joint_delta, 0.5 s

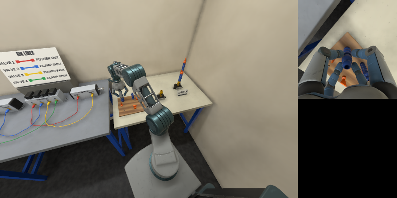R joints 22 -31 44 72 -1 64 114, 687 19 94, 0 1 -100, -24 -97 -1, 34, tips 0 -25 158, 28 0 157, 0 28 157, -27 0 157. Torso joints 531. Base. Camera 8 123 742, 58 -34 -74, -50 -86 0

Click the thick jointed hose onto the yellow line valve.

R501499508504500488495493t500504500i493500500m500498500r503500500 B500500500
